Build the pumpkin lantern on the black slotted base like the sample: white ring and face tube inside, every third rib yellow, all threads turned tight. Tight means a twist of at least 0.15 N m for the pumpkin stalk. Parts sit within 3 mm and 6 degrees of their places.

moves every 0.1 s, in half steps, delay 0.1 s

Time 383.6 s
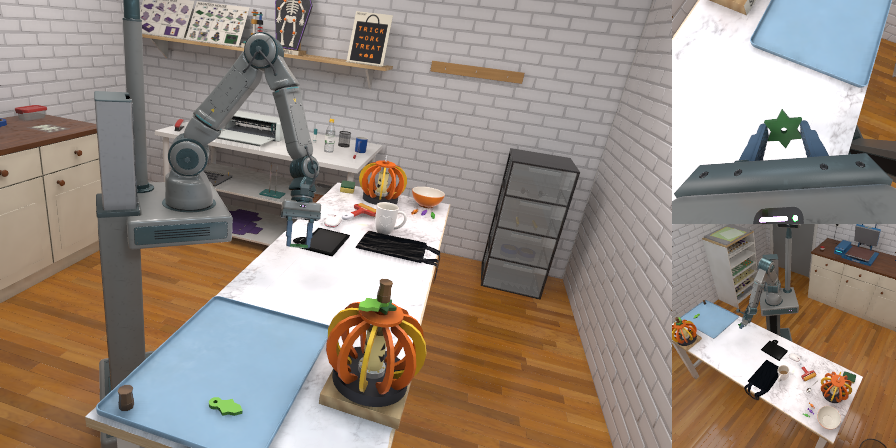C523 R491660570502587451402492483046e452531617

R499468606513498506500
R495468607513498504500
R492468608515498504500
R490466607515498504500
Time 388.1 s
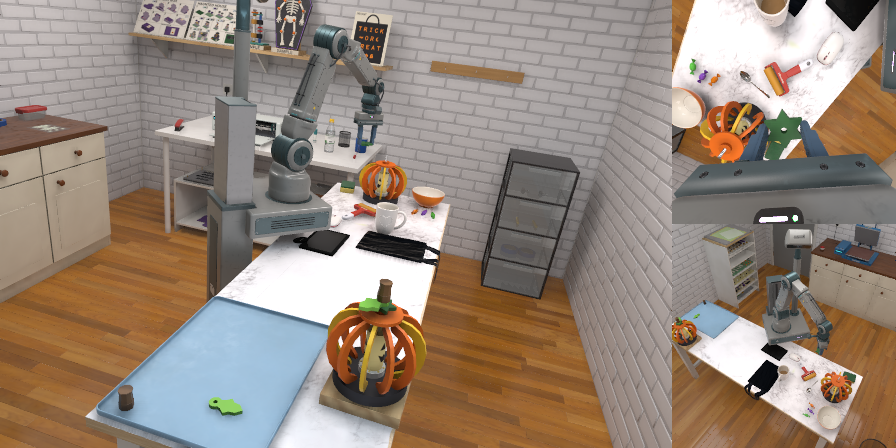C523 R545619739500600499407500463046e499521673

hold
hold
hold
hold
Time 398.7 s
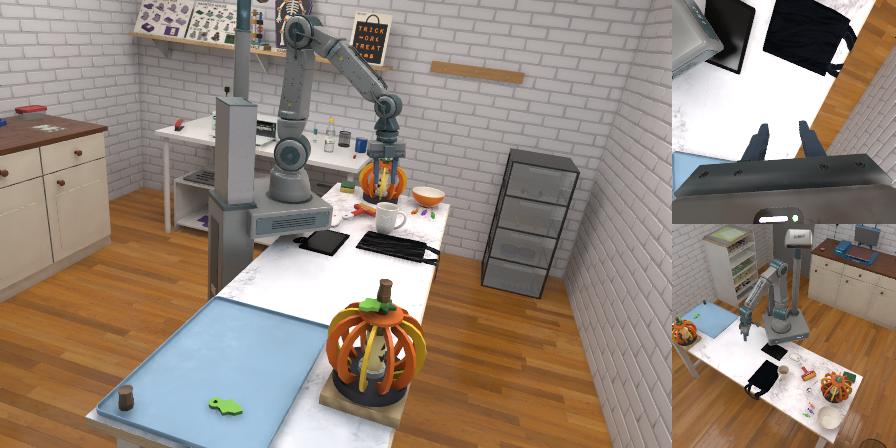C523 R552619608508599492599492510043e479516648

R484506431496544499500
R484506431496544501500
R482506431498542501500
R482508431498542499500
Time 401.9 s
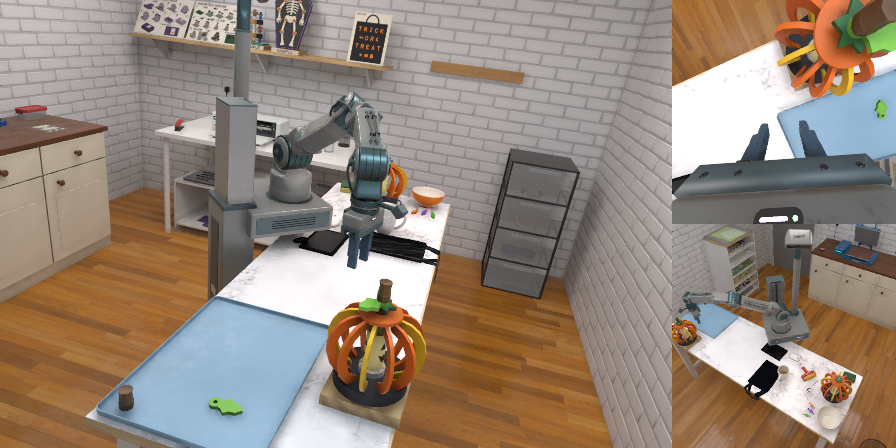C523 R528633495500600500445500417043e520563582

hold
B499500500
B494500502
B486500504
B477500507
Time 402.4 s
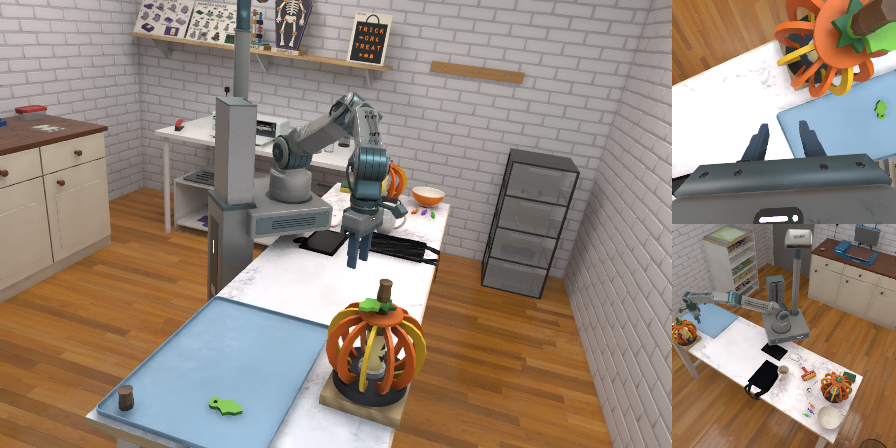C523 R528633494500600500445500416043e519563581

B469500509
B462500511
B455499514
B449499516
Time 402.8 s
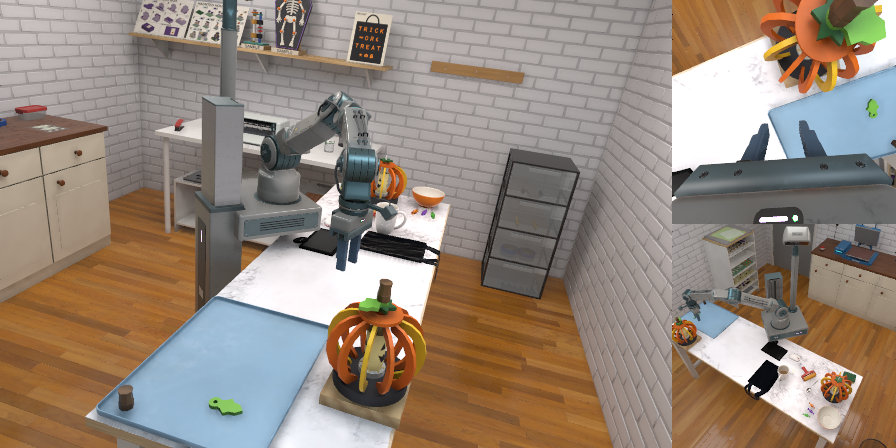C523 R520633490500600500447500415043e510563576

B443499516
B439499516
B435499518
B432499520
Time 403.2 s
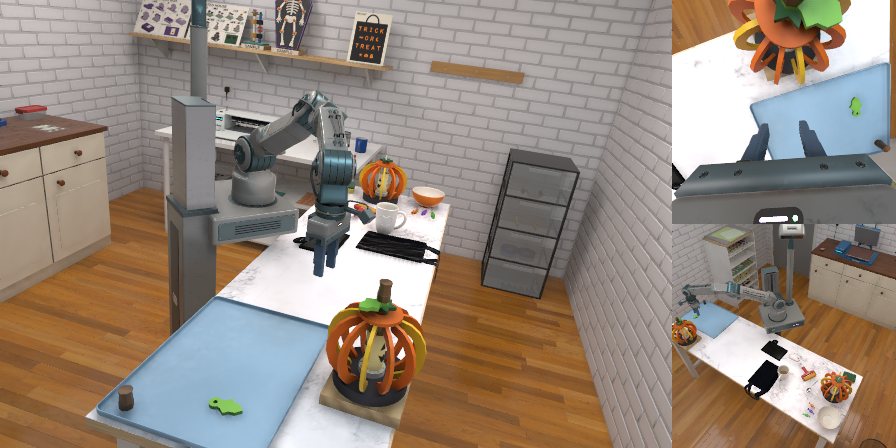C523 R507633480500600500451500413043e493563566

B430499520
R500500500 B429499521
B429499520
B430499520
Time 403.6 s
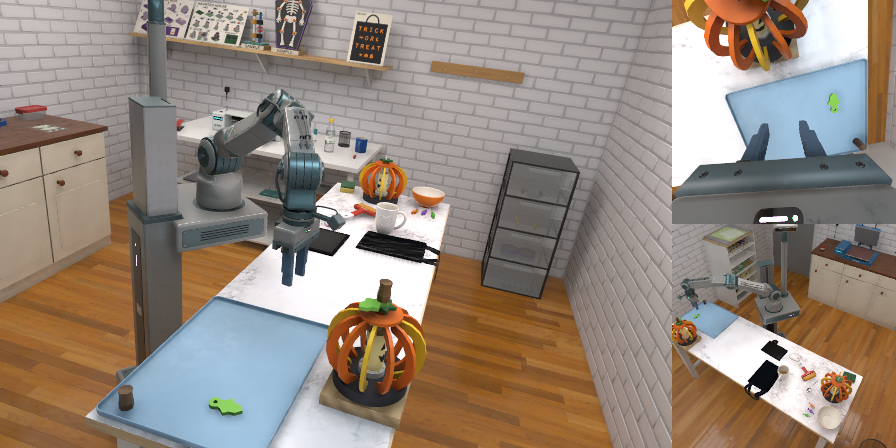C523 R491633467500600500457500410043e471563552

B432499520
B435499519
B439499518
B444499516
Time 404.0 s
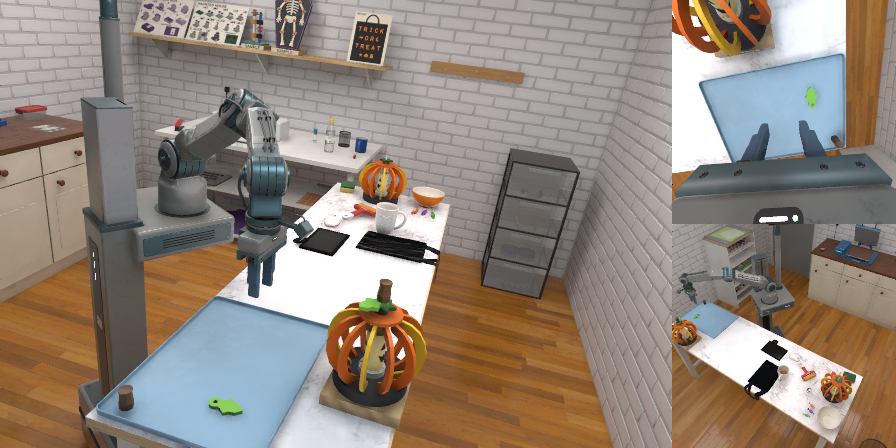C523 R476633454500600500462500407043e451563538

B450499515
B456499512
B463499510
B470499507
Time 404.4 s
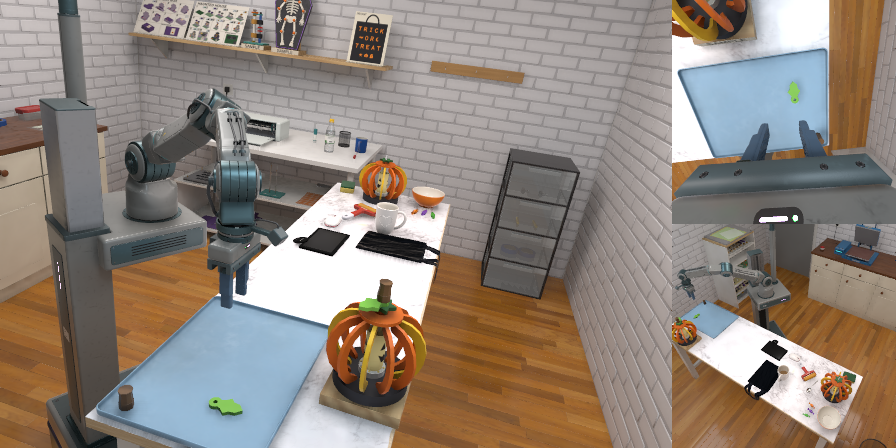C523 R466633443500600500467500406043e437563526

B478499505
B487500502
B495500500
hold
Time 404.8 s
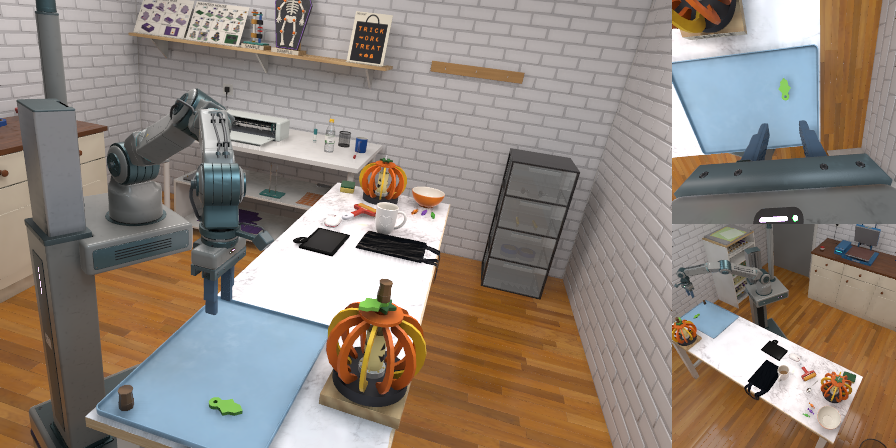C523 R461633438500600500468500405043e431563520

hold
R498498499
hold
hold
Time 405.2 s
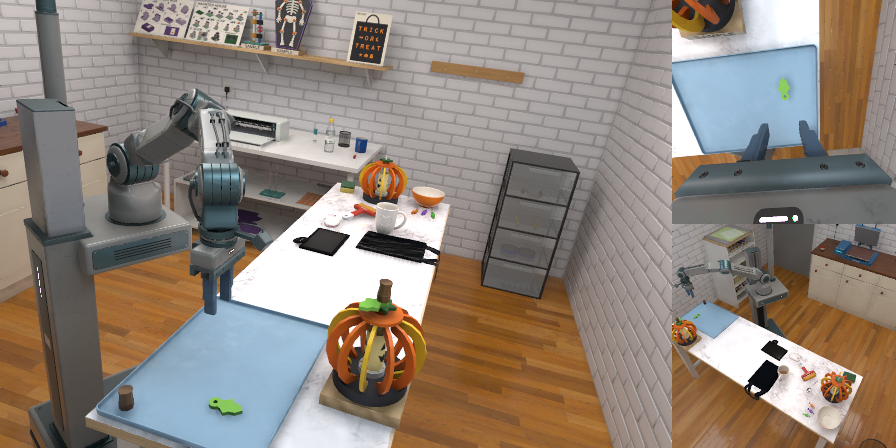C523 R461633438500600500468500405043e431563520

hold
R500524500
R500550500
R501576498
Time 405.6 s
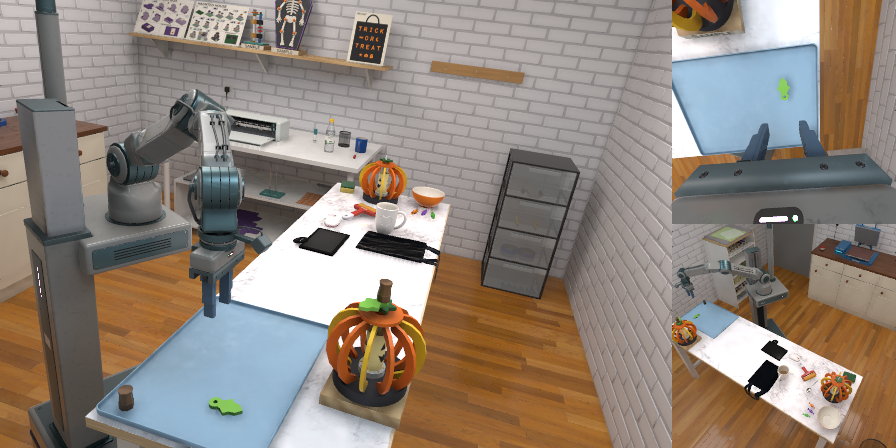C523 R460636438500600500468500405043e431563520

R501590498500498500500
R499600498
R499600498
R500600500
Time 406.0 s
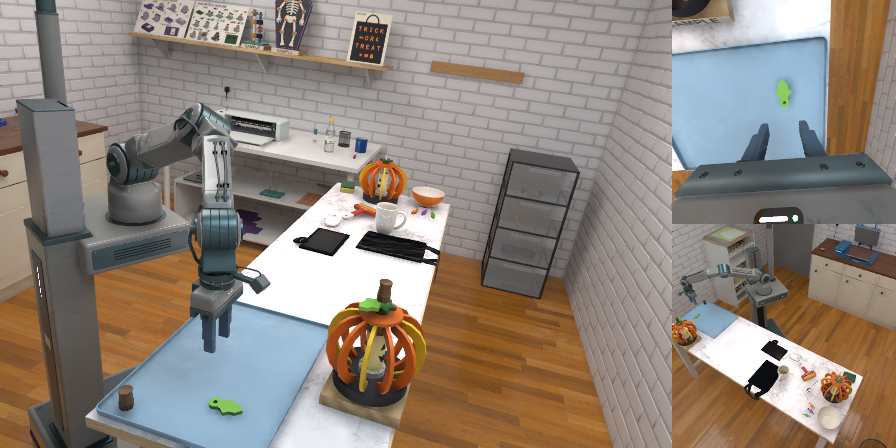C523 R461656437500600500469500405043e434570518

R500598500500498500500
R501594498
R499588498
R500570500
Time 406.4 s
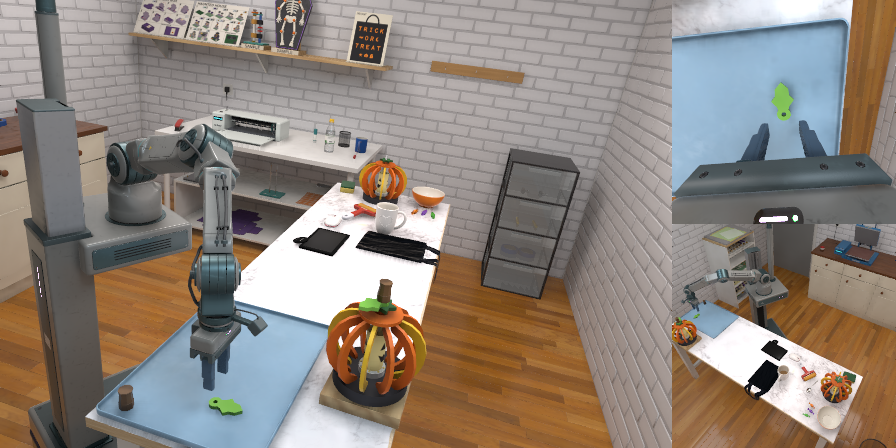C523 R460677437500600500470500405043e436581514

R500548500
R500524500
hold
hold
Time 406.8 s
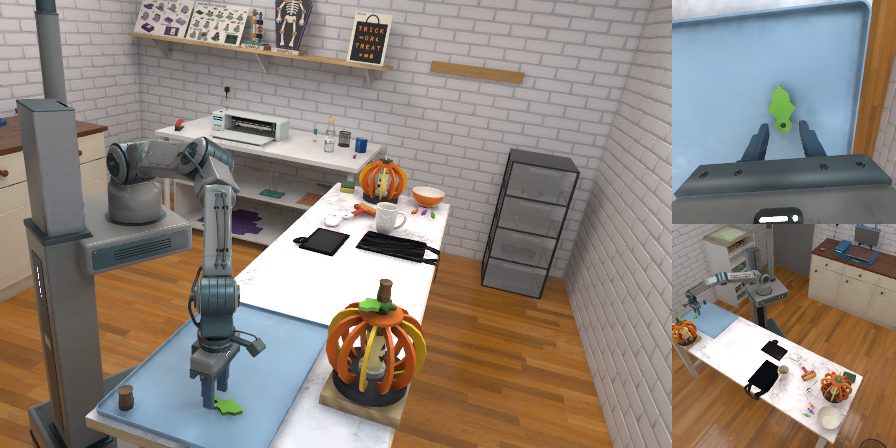C523 R460686437500600500470500405043e437587512

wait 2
R500502500
R499506502500498500500
R499508502
R499508502
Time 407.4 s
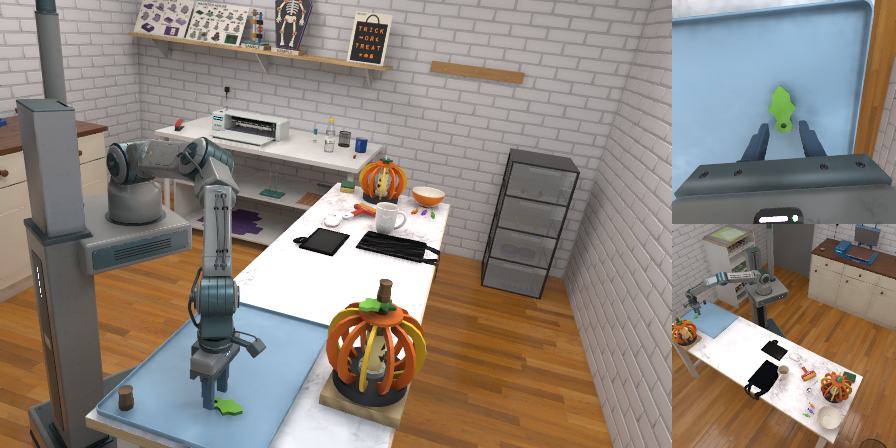C523 R460687437500600500471500404043e437587512

R499510502
R500510500
R500510500
R500510500
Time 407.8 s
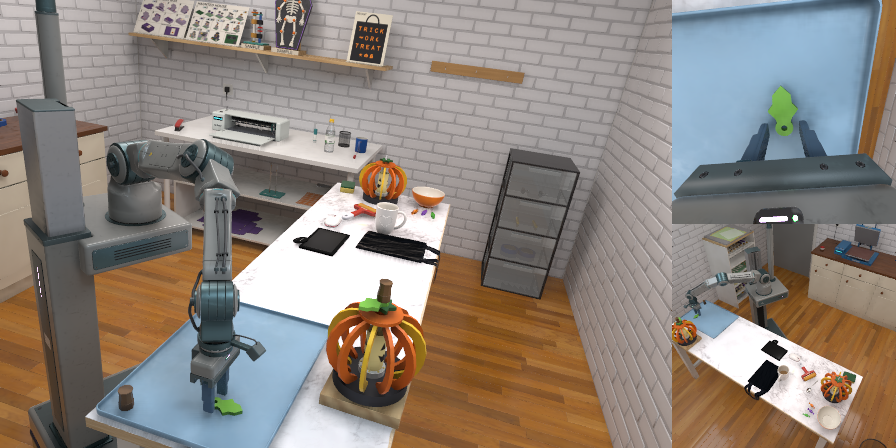C523 R460689437500600500471500404043e437589512

R500508500
R500508500
R500506500
R500500500
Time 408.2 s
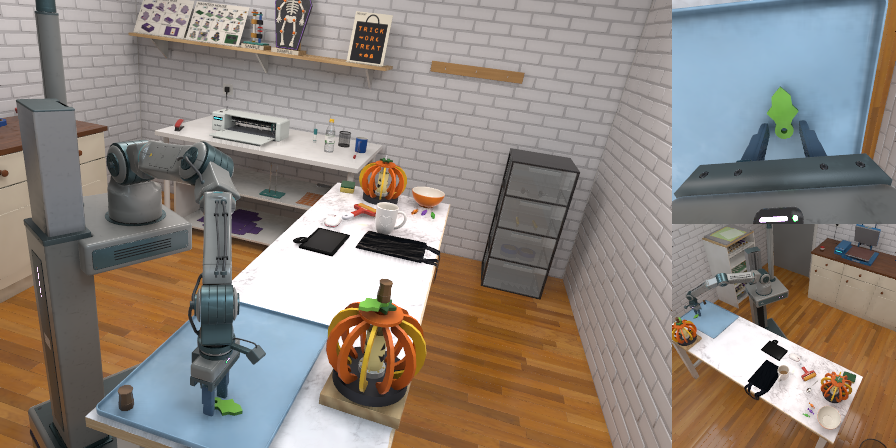C523 R460691437500600500471500404043e437590511

hold
hold
hold
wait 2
R500500500500500500460
